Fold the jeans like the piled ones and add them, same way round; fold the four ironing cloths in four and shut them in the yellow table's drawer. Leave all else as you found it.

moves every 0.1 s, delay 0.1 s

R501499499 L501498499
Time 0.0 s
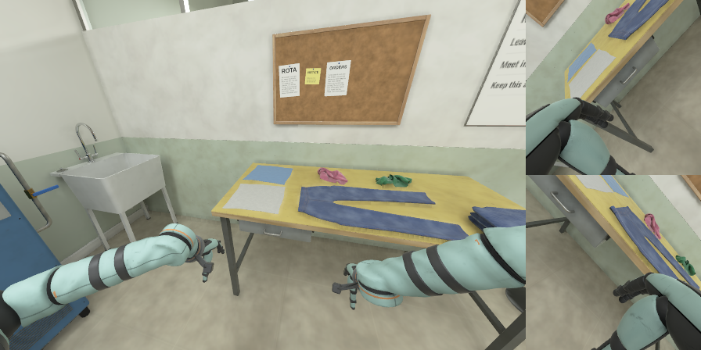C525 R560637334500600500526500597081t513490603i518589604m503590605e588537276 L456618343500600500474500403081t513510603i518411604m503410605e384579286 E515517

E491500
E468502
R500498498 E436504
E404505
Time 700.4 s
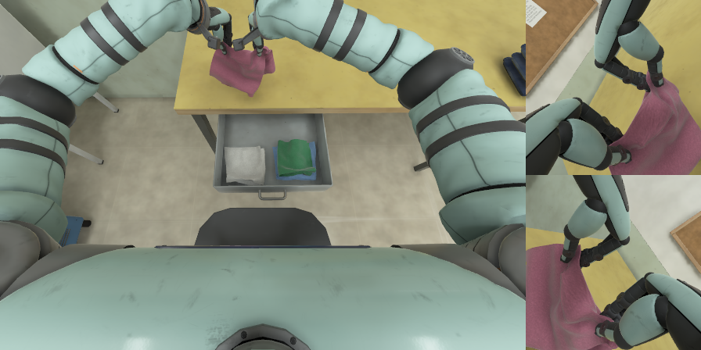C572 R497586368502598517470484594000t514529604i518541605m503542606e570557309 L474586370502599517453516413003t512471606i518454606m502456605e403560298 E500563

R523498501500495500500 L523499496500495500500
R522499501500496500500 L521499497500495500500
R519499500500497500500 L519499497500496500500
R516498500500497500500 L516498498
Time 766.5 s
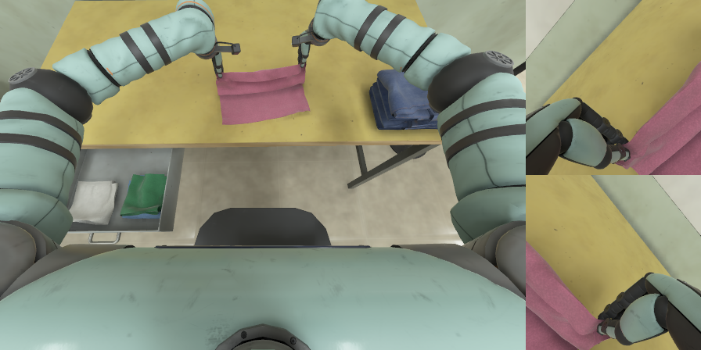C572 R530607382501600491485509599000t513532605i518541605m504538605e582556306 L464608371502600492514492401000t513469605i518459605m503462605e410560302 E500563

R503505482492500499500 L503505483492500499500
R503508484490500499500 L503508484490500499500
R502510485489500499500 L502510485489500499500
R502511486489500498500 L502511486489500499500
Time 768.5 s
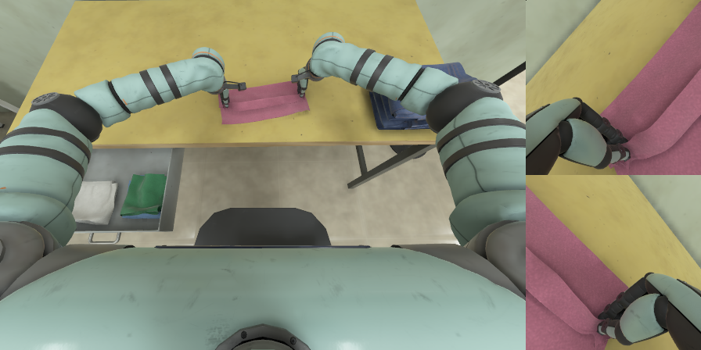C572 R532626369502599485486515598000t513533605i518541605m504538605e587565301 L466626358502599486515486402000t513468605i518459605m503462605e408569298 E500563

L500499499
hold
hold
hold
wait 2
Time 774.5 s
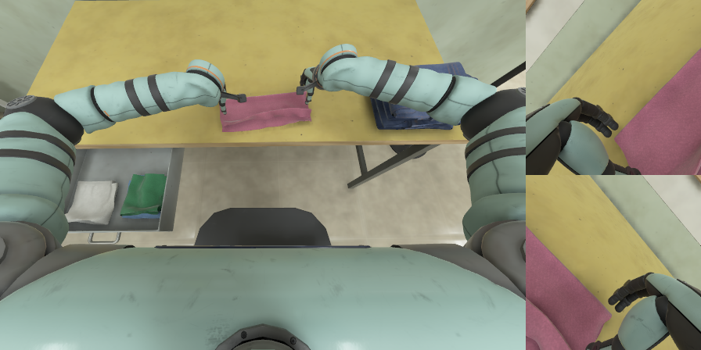C572 R533616358499600503487497599051t513508604i518571605m504571605e600562295 L467616348500600504513504401051t512493604i518429605m503429605e400567295 E500563

R501510484 L502509484
R501510489 L501510488
R501506493 L500507493
R500501497
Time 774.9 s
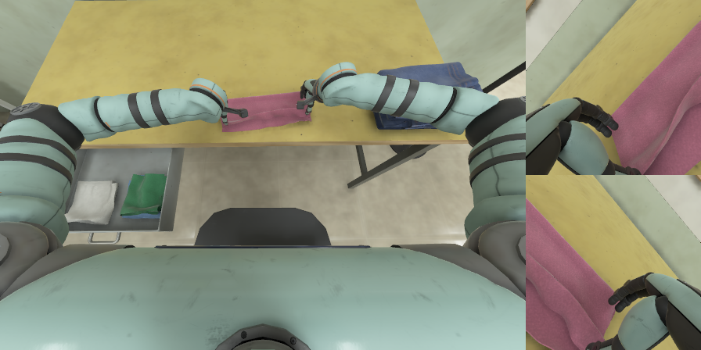C572 R534620351499600503487497599051t513507604i518571605m504571605e603565292 L468620341500600504513504401052t512493604i518429605m503429605e399570293 E500563

hold
hold
R500504499 L500503499
R500509499 L500508499
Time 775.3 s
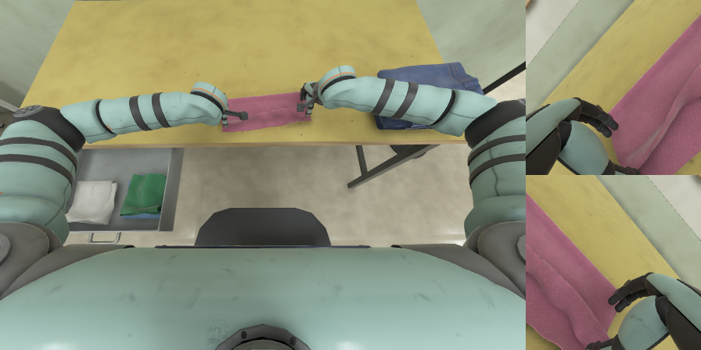C572 R534621351499600503487497599051t513507604i518571605m504571605e603565292 L468621341500600504513504401052t512493604i518429605m503429605e399571293 E500563

R500510499 L500511499
R500509499 L500510499
R500505499 L500505499
L500500499
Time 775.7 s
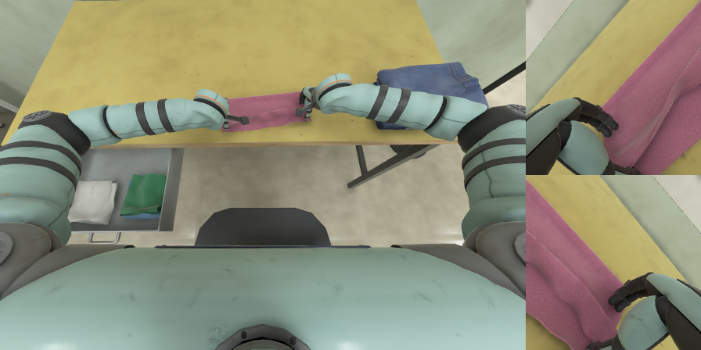C572 R534626351499600503487497599051t513507604i518571605m504571605e602568291 L468626341500600503513503401052t512493604i518429605m503429605e400573292 E500563

hold
hold
R499500499 L500499499
R499501499 L500501499
R500502499 L500502499
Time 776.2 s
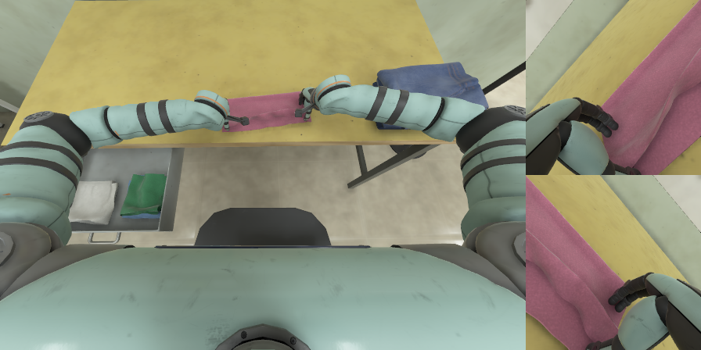C572 R534627351499600503487497599051t513507604i518571605m504571605e602568291 L468627341500600503513504401052t512493604i518429605m503429605e400574292 E500563

R500503499 L500501499
R500503499
hold
hold
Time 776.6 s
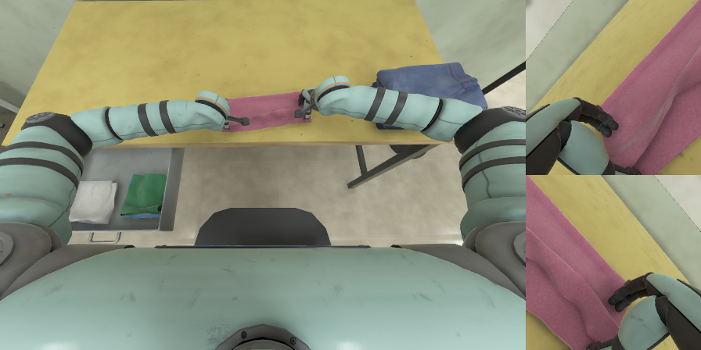C572 R534627351499600503487497599051t512508604i518571605m504572605e602569292 L468627341500600503513504401051t512493604i518429605m503429605e400574292 E500563

Rt501499501m500500501
R501502499 Lt501500501m500499500
Rt501499501 L500501499
R500502499m500501500
hold
Rt501498500
R500502500t501491499i500506500m500507500 L500502500t501508500i500494500m500494500
R500501501t501484499i500512501m500514500 L499501501t501515499i500488500m500489500
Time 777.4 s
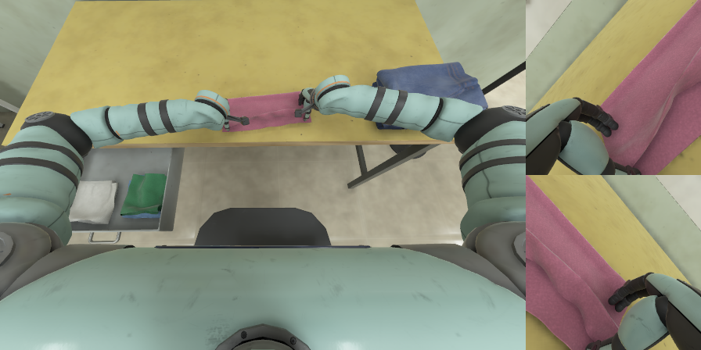C572 R534627351499600503486497599051t512508605i518571605m504572605e602569292 L468627341500600503513503401052t512493605i518429605m503428605e400574292 E500563

R500501502t501477496i500516500m500522499 L499500502t501522496i500487500m500484500
R500500502t501477494i500512499m500522498 L500500502t501522494i500490500m500487500
R500500502t501482493i500506498m500517497 L500500502t501517493i500493499m500489499
R500499502t500490495m500510497 Lt500508496i500496499m500493499
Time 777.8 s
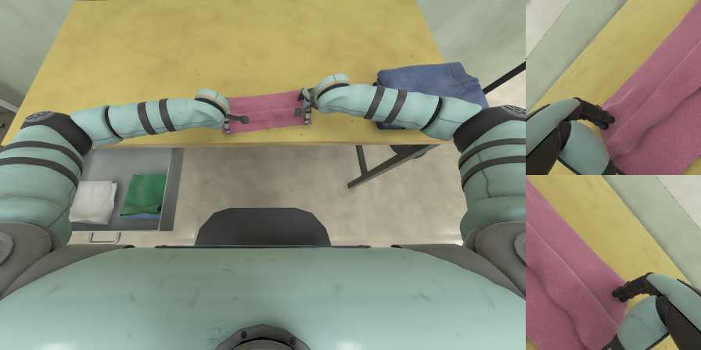C572 R534627352499600503487497599081t514486601i518588605m503594605e601569292 L468627342500600503513503401081t514514602i518414605m503413605e401574292 E500563

R500499502t499503502m500497501 L499499501t499497502m500495499
R499500502t499508504m500492502 L499499503t499492504
R499500502t499509504m500491502 L500500503
R500500502m500493501 L500500502m501501501
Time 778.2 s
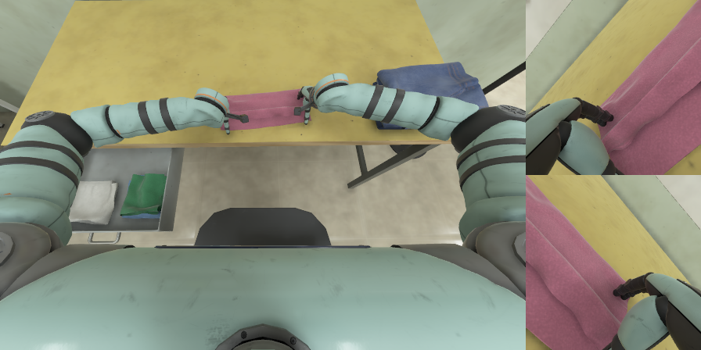C572 R533628354499600503487497599081t513485602i518589604m503595604e601569292 L467627343499600503513504401081t513514602i518411604m503407604e401574292 E500563

R500501502t500503501m500494501 L500499502
R499501502m500494501 L499500502m501502501
R499501502m500494502 L499500502m500502501
L500501502m500502500
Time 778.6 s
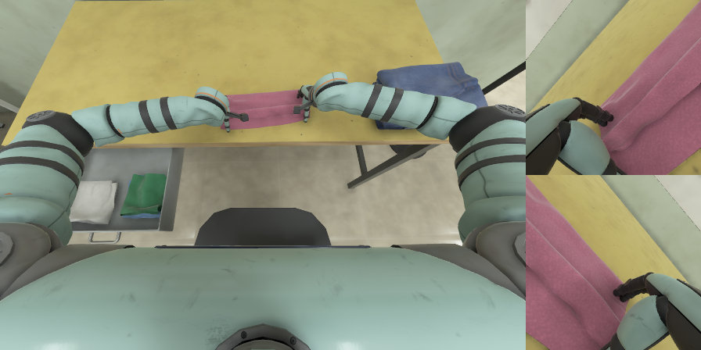C572 R533628355499600504487496599081t512488603i518589604m503591604e600569293 L467628345500600504513504401081t513511603i518411604m504408605e401574293 E500563

R500502501t501502501 Lm500502500
R500502500 Lm500502500
L500500500
hold
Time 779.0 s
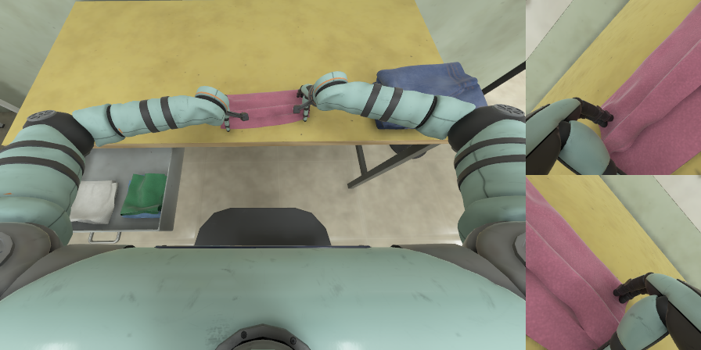C572 R533628356499600504487496599081t513489603i518589604m503589605e600569293 L467628346499600504513504401081t513511603i518411604m504410605e401574293 E500563

Rt500502500
Lt500499500m499501501
Rm500498501
hold
Lt500499500
Rt500502501 Lt500500501
Rm500499501
Rt500503501
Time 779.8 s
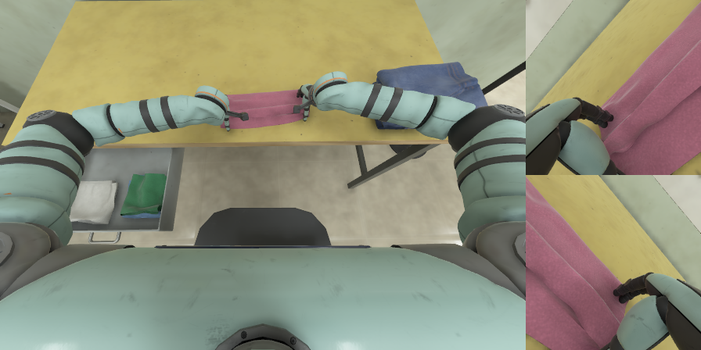C572 R533628356499600504487496599081t513490603i518589604m503589605e600569293 L467628346499600504513504401081t513510603i518411604m503410605e401574293 E500563

Lm500502500
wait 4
Rt500502499m501500500
hold
hold
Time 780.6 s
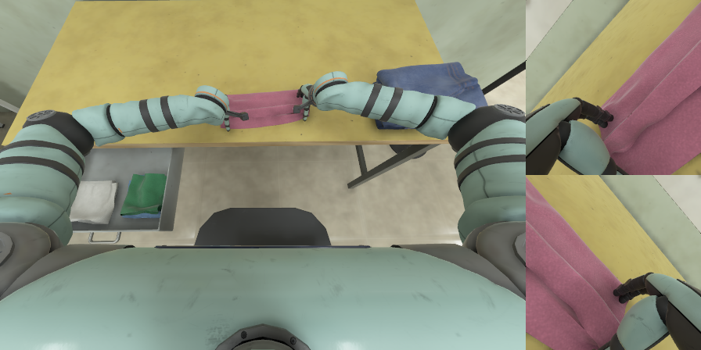C572 R533628356499600504487496599081t513492604i518589604m503589605e600569293 L467628346500600504513504401081t513510603i518411604m504410605e401574293 E500563

Rt501503501
Lt500500499
Lm499501501
hold
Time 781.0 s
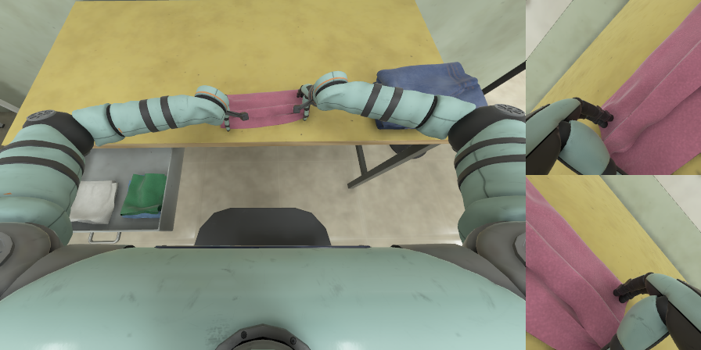C572 R533628356499600504487496599081t513493603i518589604m504589605e600569293 L467628346499600504513504401081t513510603i518411604m504410605e401574293 E500563

hold
Rm500500501 Lt500500501
hold
hold
hold
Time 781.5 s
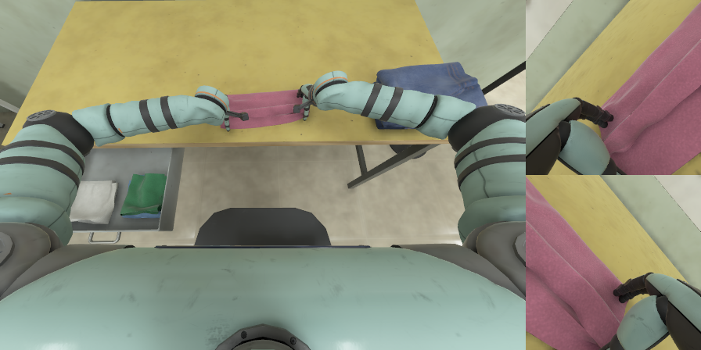C572 R533627356499600504487496599081t513493603i518589604m504589605e600569293 L467627346499600504513504401081t513511603i518411604m503410605e401574293 E500563

Lm500502501
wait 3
Lm500501500
R500502500t500508503i500493502m500498500 Lt500498501i500503501m500504500
R500498500t500513502i500487502m500492500 L500497499t500492501i500508501m500509499
R500494500t499515501i500484501m500489500 L500493499t500488501i500512501m500512500
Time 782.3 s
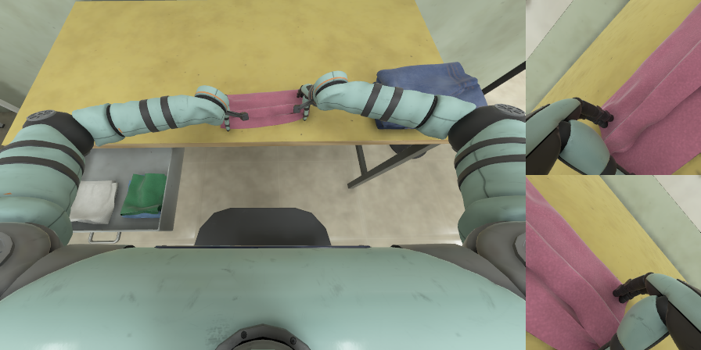C572 R533627356499600504487496599081t513494604i518586605m504589605e600569293 L467627346499600504513504401081t513510603i518412605m504411605e401574293 E500563

R500490499498500499500t499510500m500488500 L499489500498500500500t500488501i500512500m500512500
R500487498497500499500t500506499i500491500m500488500 L499486500497500499500t500491500i500510499m500512500
R500490498t500507499i500490500m500488500 L499490500t500494499i500511500m500512500
R499495498499500500500t500504499i500495500m500488500 L499496500499500500500t500497498i500511500m500512500
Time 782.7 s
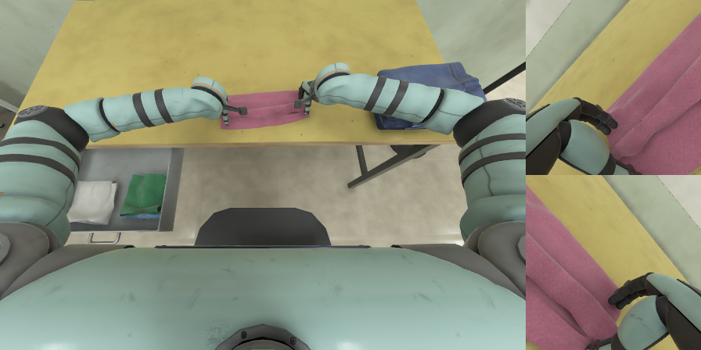C572 R533624355500600501487499599052t513508605i518571606m504574605e600567293 L467623345500600501513501401056t513496606i518427605m504427605e400571293 E500563

R500498499t500504500i500496500m500495500 Lt500493499i500505500m500505500
Rt500504500i500498500m500495500 L500499501t500498500i500501500m500501500
Rt500506499i500494499m500498499 L499499501t501486499i500508499m500504499
R500499498t501520496i500485497m500493498 Lt500498500i500502500m500502500
